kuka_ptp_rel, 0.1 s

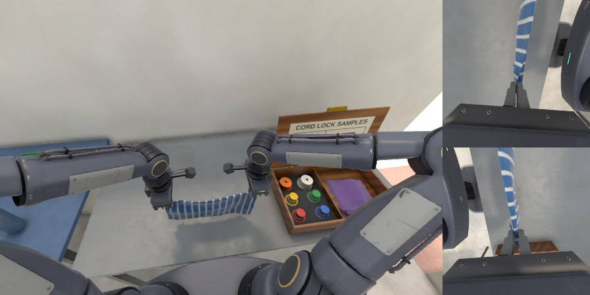R joints 40 27 69 123 -47 67 -34, 341 -158 988, 0 0 -100, 100 1 0, 9. L joints 0 18 27 122 -32 56 -42, 340 119 988, 0 0 -100, -100 0 0, 2. Torso joints 528. Base. Head -8 47. Camera 49 -11 1545, 67 -9 -73, -14 -99 0

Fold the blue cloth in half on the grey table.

R: PTP_REL {A1 -2.06, A2 3.29, A3 -3.29, A4 -1.76, A5 -3.11, A6 -0.49, A7 0.53}
R: GRIP(4.7)
L: PTP_REL {A1 0.03, A2 3.47, A3 -1.38, A4 -1.84, A5 -2.23, A6 -1.35, A7 0.42}
L: GRIP(3.8)
